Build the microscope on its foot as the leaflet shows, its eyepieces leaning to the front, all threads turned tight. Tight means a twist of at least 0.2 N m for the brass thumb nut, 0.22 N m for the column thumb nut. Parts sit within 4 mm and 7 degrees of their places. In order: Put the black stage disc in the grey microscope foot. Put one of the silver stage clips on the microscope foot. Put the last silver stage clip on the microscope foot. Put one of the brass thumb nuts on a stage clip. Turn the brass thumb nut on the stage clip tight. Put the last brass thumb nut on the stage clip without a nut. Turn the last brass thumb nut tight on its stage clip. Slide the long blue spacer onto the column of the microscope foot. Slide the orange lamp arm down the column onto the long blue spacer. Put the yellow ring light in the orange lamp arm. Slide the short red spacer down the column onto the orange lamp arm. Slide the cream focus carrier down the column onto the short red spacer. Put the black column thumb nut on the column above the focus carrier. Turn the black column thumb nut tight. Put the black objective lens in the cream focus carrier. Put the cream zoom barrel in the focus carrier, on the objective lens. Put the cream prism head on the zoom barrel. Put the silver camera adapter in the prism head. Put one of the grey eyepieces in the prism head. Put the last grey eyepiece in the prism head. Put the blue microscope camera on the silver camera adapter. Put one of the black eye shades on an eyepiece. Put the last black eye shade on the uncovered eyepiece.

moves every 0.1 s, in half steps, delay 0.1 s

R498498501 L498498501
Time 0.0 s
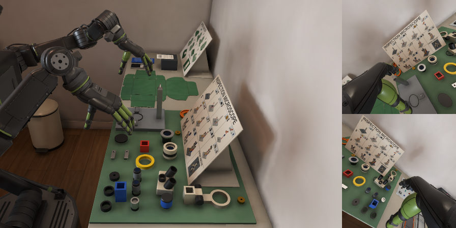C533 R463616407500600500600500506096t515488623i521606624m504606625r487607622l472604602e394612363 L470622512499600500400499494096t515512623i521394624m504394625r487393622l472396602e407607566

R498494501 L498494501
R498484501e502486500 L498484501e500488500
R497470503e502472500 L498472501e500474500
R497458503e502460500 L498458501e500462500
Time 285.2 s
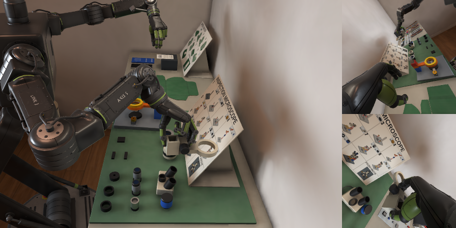C533 R511628420509594467597499523057t515510624i524581625m507581626r490543556l478542551e445598366 L488619591507598483463518591051t515486624i524420625m506420625r490459566l479461559e410589602

R493442593502434500500t502529495i498486498m499485496
R495450593502432500500t502528495
R495450591502432500500t502527496i499487499e539498534
R496450589500432500500m499486496e542496539
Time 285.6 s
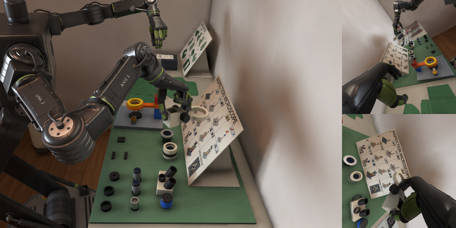C533 R511615442525594476570500571057t515510624i524581625m507581626r490543556l478542551e452598372 L488619592506598483463518591051t515486624i524420625m506420625r490459566l479461559e410589602

R496450589500432498500t501526496
R496452589502432499500i499487498
R496456589502434500500t501527496m500486497
R492464588500434500500
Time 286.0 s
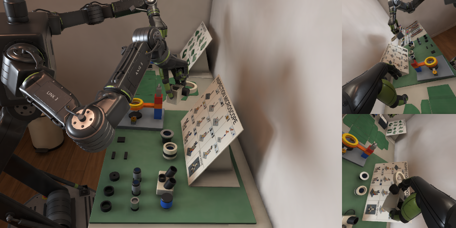C533 R511606462533594491527499596057t515509624i524581626m506581625r490543556l478542551e463597384 L488619592507598483463518591051t515486624i524420625m506420625r490459566l479461559e409589602

R488476588500432500500t501528495
R482494588502432500500
R478510587502432499500
R472524586502432499500
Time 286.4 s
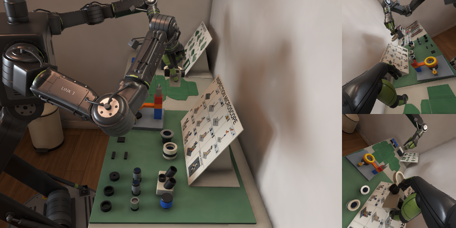C533 R508604482533594508477500597057t515510624i524581625m507581626r490543556l478542551e472599400 L488619592507598483463518591051t515486624i524420625m506420625r490459566l479461559e409589602

R470532585500432500500
R469536587500432500500
R469534587502432499500
R470534585502434500500
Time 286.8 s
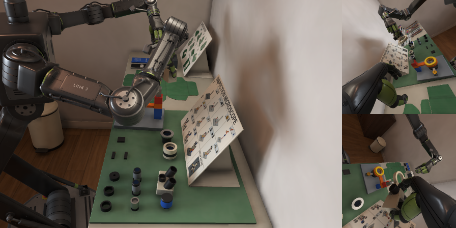C533 R503611500527594521437500578057t515510624i524581625m507581626r490543556l478542551e476602419 L488619592507598483463518591051t515486624i524420625m506420625r490459566l479461559e409589603

R470536585502434500500t502527496
R469534587502432499500
R469536587502432499500e494470622
R473538582502438500500e484460622
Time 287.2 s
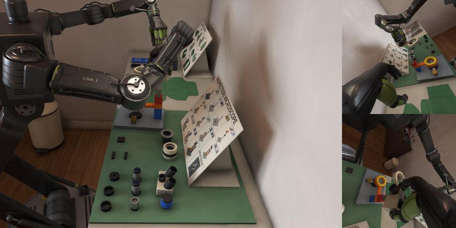C533 R495621522511594533405500532057t515510624i524581625m507581626r490543556l478542551e477600443 L488619592507598483463518591051t515486624i524420625m506420625r490459566l479461559e409589603

R478542569500446500500e471464625
R482540543502464499500e476478585
R490540516502482499500e487492540
R499524498
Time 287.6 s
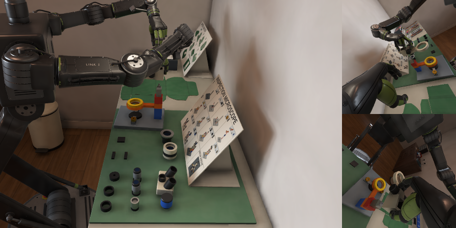C533 R492630533502594535400500505057t515510624i524581625m507581626r490543556l478542551e473595460 L488619592507598483463518591051t515486624i524420625m506420625r490459566l479461559e409589603

hold
hold
hold
hold
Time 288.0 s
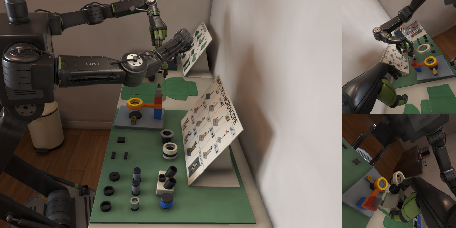C533 R492632533502594535400500504057t515510624i524581625m507581626r490543556l478542551e473596460 L488619592507598483463518591051t515486624i524420625m506420625r490459566l479461559e409589603

hold
hold
R496496493
hold
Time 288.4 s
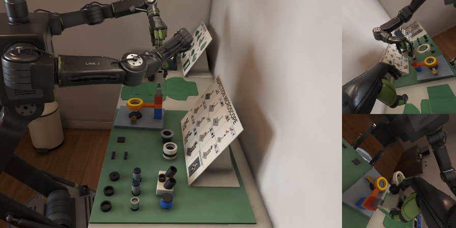C533 R492632533502594535400500504057t515510624i524581625m507581626r490543556l478542551e473596460 L488619592507598483463518591051t515486624i524420625m506420625r490459566l479461559e409589603

R497496495500500502500
hold
hold
R497498495
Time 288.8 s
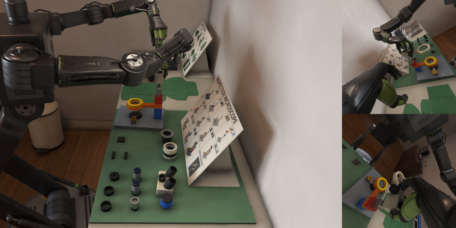C533 R492632533501594535400500504057t515510624i524581625m507581626r490543556l478542551e473596460 L488619592507598483463518591051t515486624i524420625m506420625r490459566l479461559e409589603

R499500494501500502500
R501504494501502502500e498494500
R499506496e499494498
R497506495502500500500e500498502
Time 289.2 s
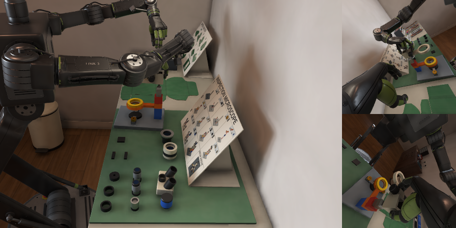C533 R492634533501594535400499505057t515510624i524581625m507581626r490543556l478542551e473596459 L488619592507598483463518591051t515486624i524420625m506420625r490459566l479461559e409589603

R497506495
R497508495
R497508495
R497506495
